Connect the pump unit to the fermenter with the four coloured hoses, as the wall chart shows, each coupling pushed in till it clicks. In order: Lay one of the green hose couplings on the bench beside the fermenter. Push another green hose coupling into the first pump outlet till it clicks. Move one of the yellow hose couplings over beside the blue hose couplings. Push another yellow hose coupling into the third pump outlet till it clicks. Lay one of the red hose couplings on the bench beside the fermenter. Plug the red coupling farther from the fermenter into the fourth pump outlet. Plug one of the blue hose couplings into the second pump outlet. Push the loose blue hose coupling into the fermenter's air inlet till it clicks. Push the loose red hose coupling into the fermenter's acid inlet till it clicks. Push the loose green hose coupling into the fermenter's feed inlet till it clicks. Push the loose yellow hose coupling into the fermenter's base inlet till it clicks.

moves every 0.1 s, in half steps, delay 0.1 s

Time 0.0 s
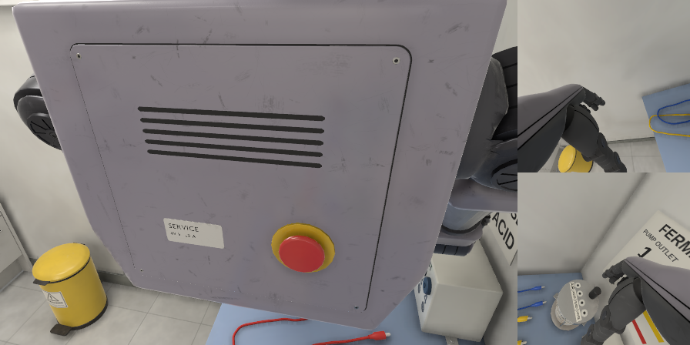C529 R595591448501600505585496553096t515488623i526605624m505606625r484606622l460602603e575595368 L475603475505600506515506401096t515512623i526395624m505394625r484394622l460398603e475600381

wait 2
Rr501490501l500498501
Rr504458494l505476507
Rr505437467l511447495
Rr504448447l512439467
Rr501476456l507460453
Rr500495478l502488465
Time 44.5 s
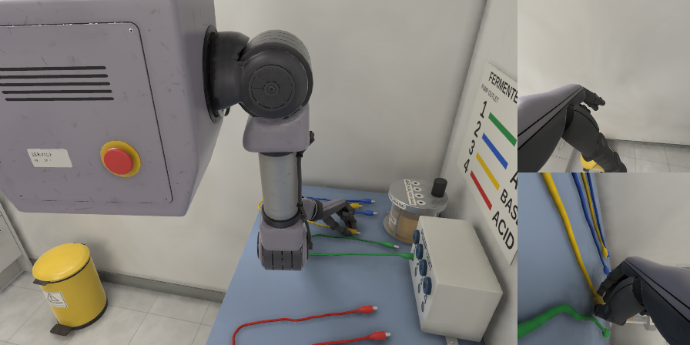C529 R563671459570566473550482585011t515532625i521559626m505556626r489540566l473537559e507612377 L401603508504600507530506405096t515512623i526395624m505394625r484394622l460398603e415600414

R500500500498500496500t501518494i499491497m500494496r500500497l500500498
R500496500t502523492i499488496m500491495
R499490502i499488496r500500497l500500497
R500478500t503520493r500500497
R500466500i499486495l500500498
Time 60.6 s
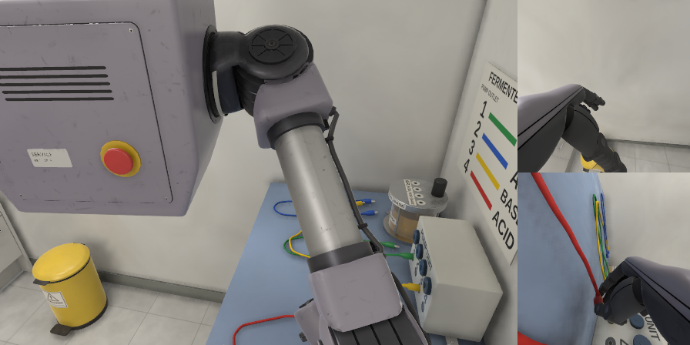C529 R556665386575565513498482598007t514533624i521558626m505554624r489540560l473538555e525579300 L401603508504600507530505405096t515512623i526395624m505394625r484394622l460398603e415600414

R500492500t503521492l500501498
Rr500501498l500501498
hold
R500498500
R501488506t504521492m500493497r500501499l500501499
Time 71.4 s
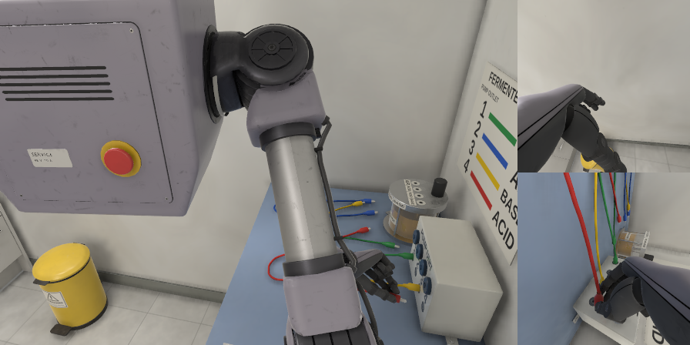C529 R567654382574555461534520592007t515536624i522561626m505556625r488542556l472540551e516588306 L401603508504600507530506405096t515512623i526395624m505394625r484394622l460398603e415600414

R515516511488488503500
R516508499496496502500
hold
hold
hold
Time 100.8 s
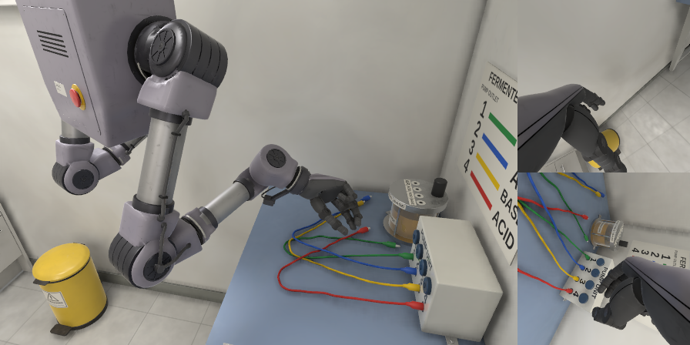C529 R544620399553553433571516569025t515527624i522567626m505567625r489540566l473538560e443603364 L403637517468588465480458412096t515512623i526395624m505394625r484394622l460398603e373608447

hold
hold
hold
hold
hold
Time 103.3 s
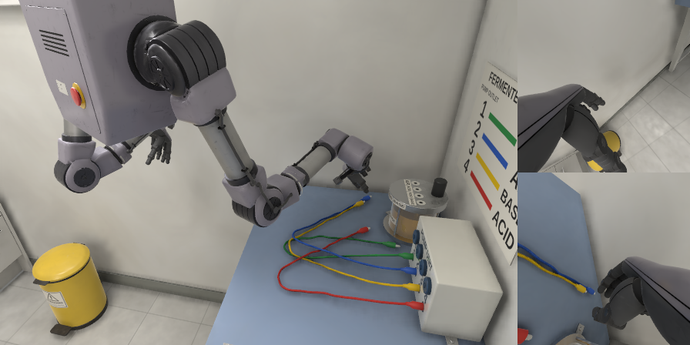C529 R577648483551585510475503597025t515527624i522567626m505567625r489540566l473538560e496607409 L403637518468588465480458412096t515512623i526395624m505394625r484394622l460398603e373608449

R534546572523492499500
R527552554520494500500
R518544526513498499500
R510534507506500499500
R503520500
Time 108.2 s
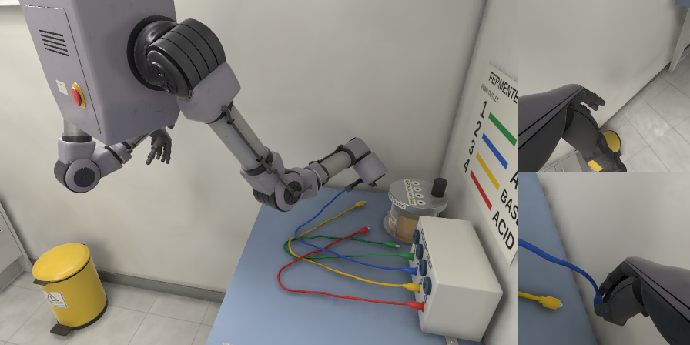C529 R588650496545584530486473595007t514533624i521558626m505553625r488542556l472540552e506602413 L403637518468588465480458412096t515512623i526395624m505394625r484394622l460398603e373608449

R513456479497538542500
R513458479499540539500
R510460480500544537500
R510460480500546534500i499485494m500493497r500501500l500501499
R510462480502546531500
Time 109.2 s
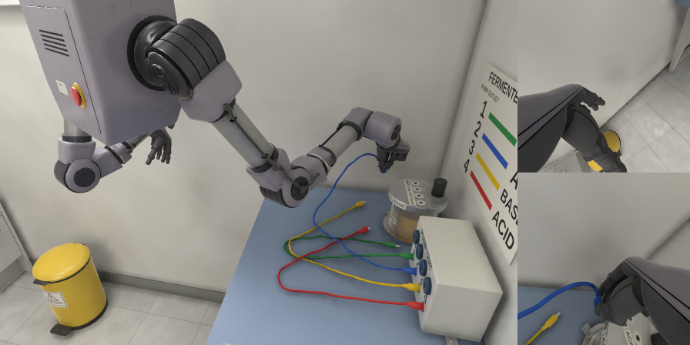C529 R593630484500599516572489569007t514533624i521557626m505553625r488543556l472540551e510600414 L403637518468588465480458412096t515512623i526395624m505394625r484394622l460398603e373608449

R523478475511552515500
R526480474511552513500
R526484474513552509500
R526488474514554508500
R524492473515552506500
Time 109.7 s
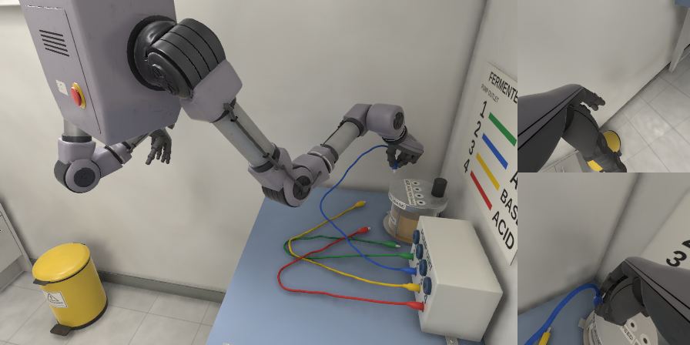C529 R599623477498596528597495525007t514533624i521557626m505553625r488543556l472540551e511599413 L403637518468588465480458412096t515512623i526395624m505394625r484394622l460398603e373608449

R526492474519552504500
R526492474520552500500
R525494476521552498500
R523496479522548496500
R523498479521544495500
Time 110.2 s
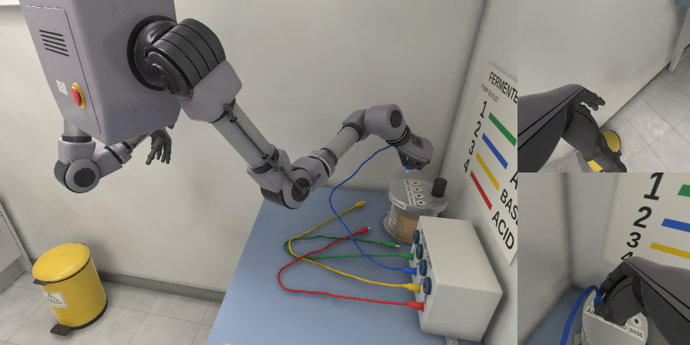C529 R607621470512590542597498476007t514533624i521557626m505553625r488543556l472540551e510600413 L403637518468588465480458412096t515512623i526395624m505394625r484394622l460398603e373608449

R517506483515532496500
R510512490508518496500
R505512496504510498500t505520493i499484493m500494497
hold
hold
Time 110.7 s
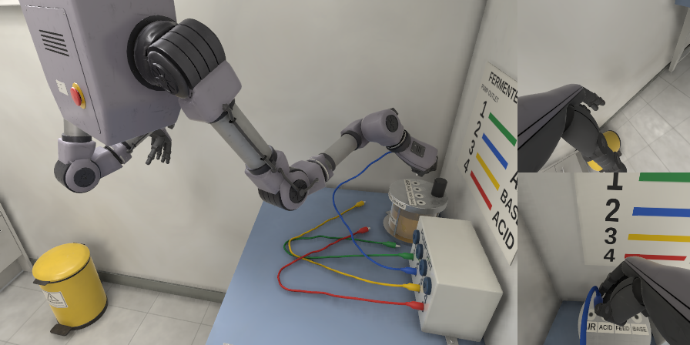C529 R611622467527584548588500452007t514533624i521557626m505553625r488543556l472540551e509601412 L403637518468588465480458412096t515512623i526395624m505394625r484394622l460398603e373608449

hold
hold
hold
hold
hold
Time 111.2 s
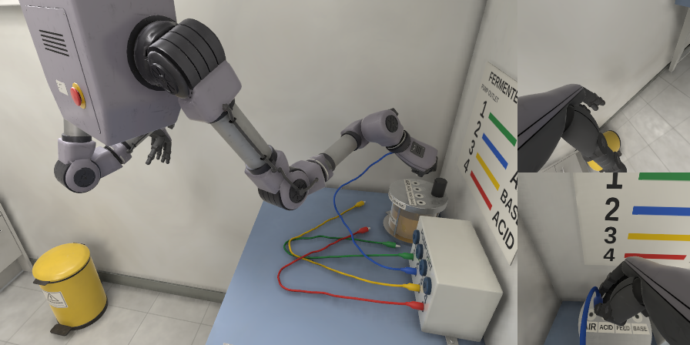C529 R611622467527584548588500452007t514533624i521557626m505553625r488543556l472540551e509601413 L403637518468588465480458412096t515512623i526395624m505394625r484394622l460398603e373608449

R505508506496500505500
R509516514493498510500
R511520518
R510524517498500503500
R505524511
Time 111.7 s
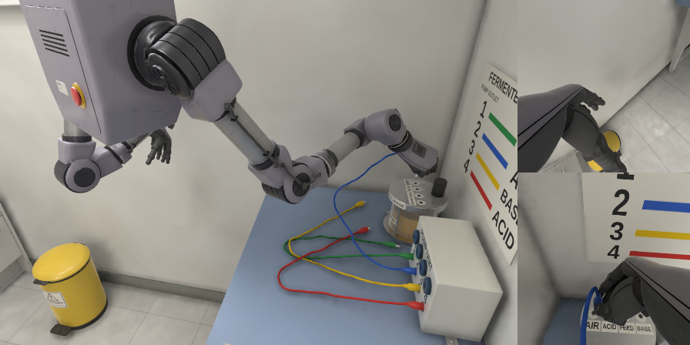C529 R613625470523586545588502453007t514533624i521557626m505553625r488543556l472540551e511598416 L404637518468588465480458412096t515512623i526395624m505394625r484394622l460398603e373608449

R502520504
R500516500
R500514497
R498512499
R498512499
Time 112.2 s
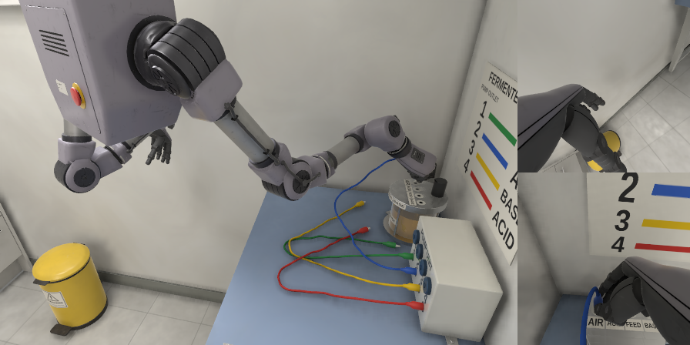C529 R613631471522586545588502452007t514533624i521557626m505553625r488543556l472540551e511598418 L403637518468588465480458412096t515512623i526395624m505394625r484394622l460398603e373608449

R498510499
R496512499
R496510499
hold
hold
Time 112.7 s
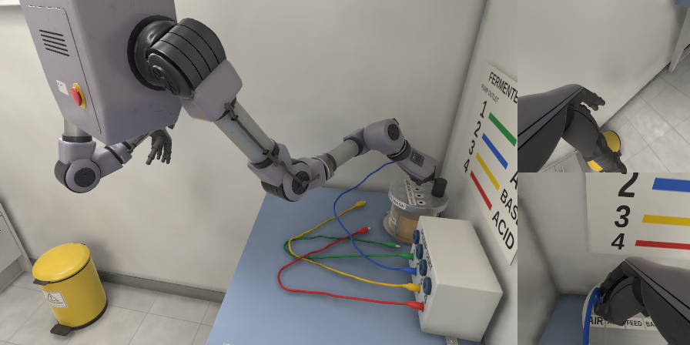C529 R613632471523586545588502452007t515533624i521557626m505553625r488543556l472540551e511598418 L404637518468588465480458412096t515512623i526395624m505394625r484394622l460398603e373608449

R496514499t504526490i498482492m500493496
R494520501t504527489i498481492m500492496
R492522501
R490520503
R492518501500500503500
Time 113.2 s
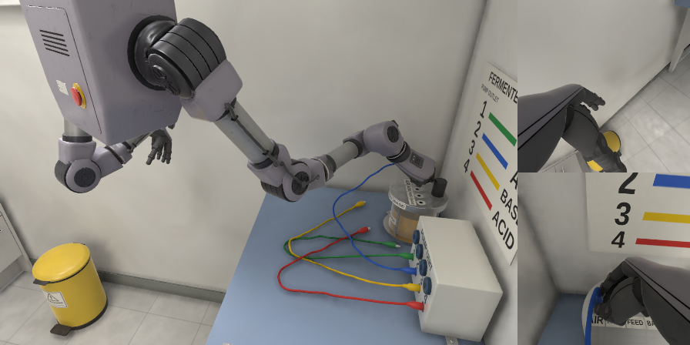C529 R614634471524586545588501452006t515533624i521557626m505553625r488543556l472540551e510599418 L404637518468588465480458412096t515512623i526395624m505394625r484394622l460398603e373608449

hold
hold
R496508499t505528489i498480491m500491496
R500500500t503522492i499484494m500493497
R500498500498500503500t501508498i500494498m500498499
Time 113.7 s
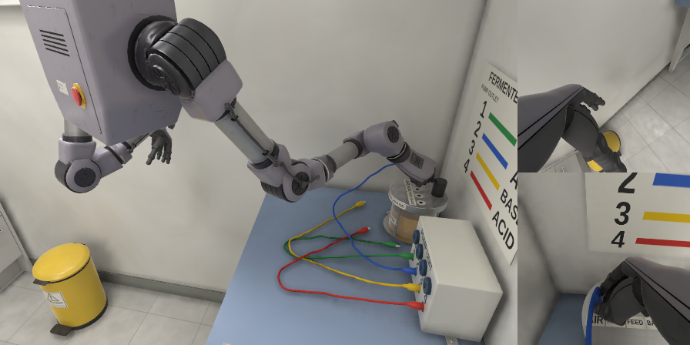C529 R613634471523586545588502452006t515534624i521557626m505553625r488543556l472540551e510599417 L404637518468588465480458412096t515512623i526395624m505394625r484394622l460398603e373608449

R500498503496500502500t500499500i500501500m500500499
R500498503495500504500m500501500
R500496503495500504500t501499500i500501500
R502490507489500505500m500502500
R502484511486500505500t501498500i500502500m500504500
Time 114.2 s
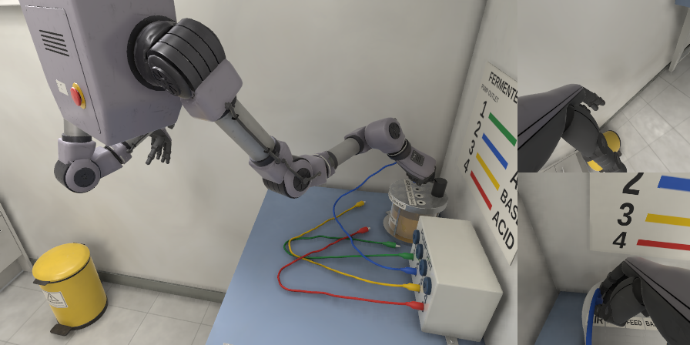C529 R614633471521589541588502452010t514531624i522559626m505554625r488543556l472540551e512597419 L403637518468588465480458412096t515512623i526395624m505394625r484394622l460398603e373608449

R502478514486500505500t500495499i501506499m500508500r500499503l500499502
R502478511488500503500t500501500i500496499m500498500r500497510l501497509
R500486507490500503500t500501500i499493499
R500496503493500502500t500501500i500495500m500495500
Ri500495500m500501500
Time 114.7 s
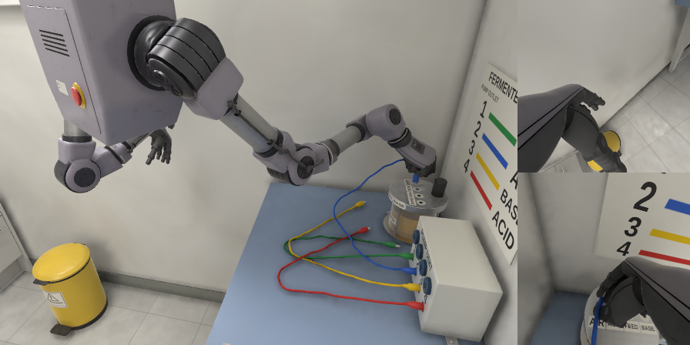C529 R614629473517593532588500452011t515530624i521556625m505556625r489540565l473537559e514593426 L403637518468588465480458412096t515512623i526395624m505394625r484394622l460398603e373608449

R500500503498500503500i500496500m500501500r500500501
R499502502496500502500i500495500
R502500501496500502500i499494499
R500500500496500502500i500495499
Rt501505499i500497499m500498499
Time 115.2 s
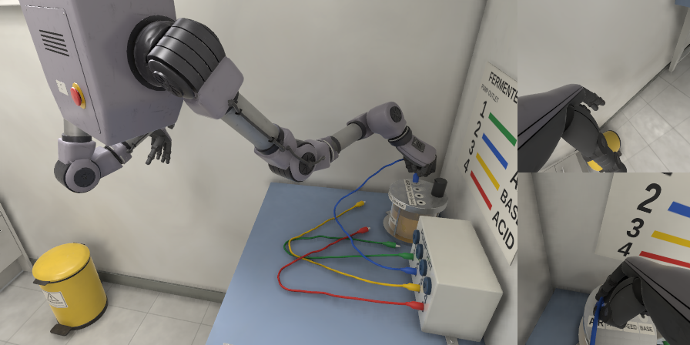C529 R614629473515595528588500452009t515529624i521551625m505556625r489540566l473537560e515591428 L403637518468588465480458412096t515512623i526395624m505394625r484394622l460398603e373608449

R497504498499500502500t502516496i499493497m500493497r500500498l500500498
R495510494t502518495i499492497m500492496r500500497
R492518494t501508498i500496498m500495498l500500497
R490526497t501508498i500495498r500500497
R486534499t501509497m500495498r500500497l500500498
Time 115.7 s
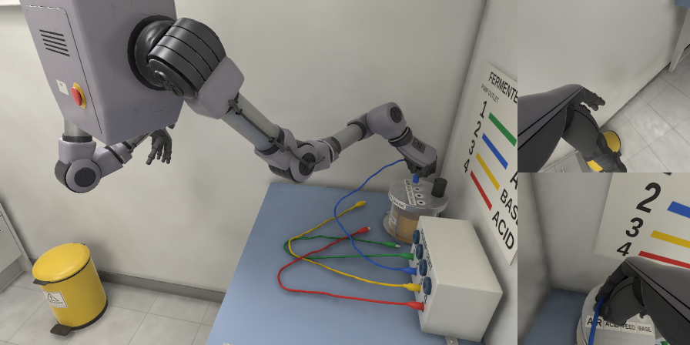C529 R614629472516595528588499452001t516535623i521548624m505554624r489540563l473537557e515592427 L404637518468588465480458412096t515512623i526395624m505394625r484394622l460398603e373608449

R483542500t500504499i500498500m500497500l500500498
R480546497r500501498l500501499
R479546495t500504499m500494498r500501500
R476546495t500506499i500497499m500492498
R474546496t500508498i500497499m500492497
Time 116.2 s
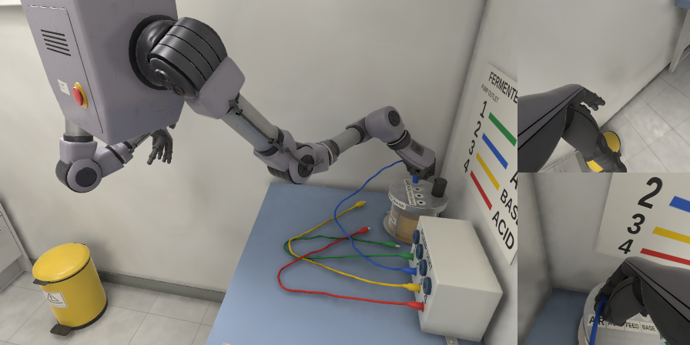C529 R614631473517594529588498452001t516535623i520547624m505556625r489541560l473538555e514593427 L405637518469588465479458412096t515512623i526395624m505394625r484394622l460398603e373608449

R474546496t500510498i500496499m500491497
Rt500511497i500495498m500490496
hold
Rt500513496i499493497m500489495r500500499l500500499
hold
R476546495t500515495i499492497m500487495
R479546495
R480546493t501517494i499491496m500486494r500501499l500501499
R481546491t501519493i499491496m500486494
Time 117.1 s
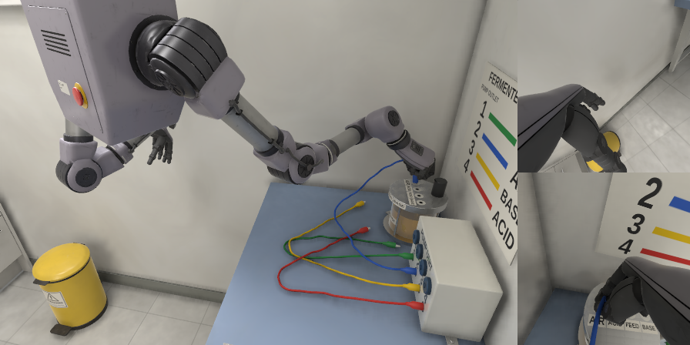C529 R614631473517594529588498452000t516536623i520546624m505556626r488541560l473538554e513593427 L405637518469588465479458412096t515512623i526395624m505394625r484394622l460398603e373608449

R483546493t501520492i499490495m500485493r500501498
R484546491t501522492l500500499
Rt501523491m500485493
Rt501525490i499491495
Rt502526489i499490495m500485492r500500499l500501499
Rt502527489m500484492
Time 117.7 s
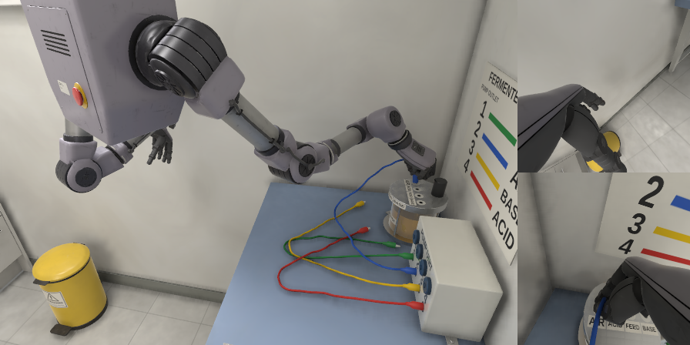C529 R614631473517594529588499452000t517534624i520544623m505555626r488542558l473539553e514593427 L404637518469588465479458412096t515512623i526395624m505394625r484394622l460398603e373608449

Rt502528488i499489494
R484548491
R485550489t502530487i499487493m500482490r500501499l500500499
R485548489
R487546488
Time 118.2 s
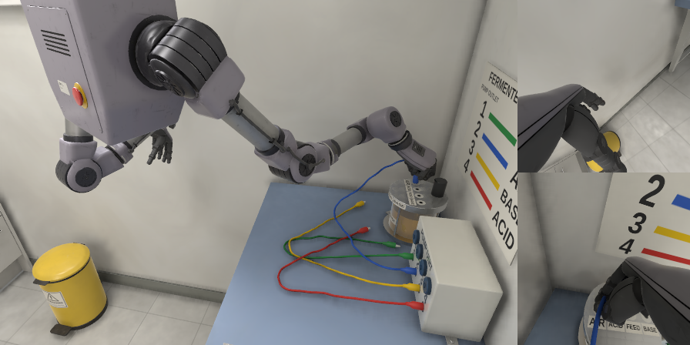C529 R615632473517594529588499452000t517535623i520545624m505555626r488542557l472540552e514592427 L404637518469588465479458412096t515512623i526395624m505394625r484394622l460398603e373608449

R488542489
R488540486
hold
hold
R490524493
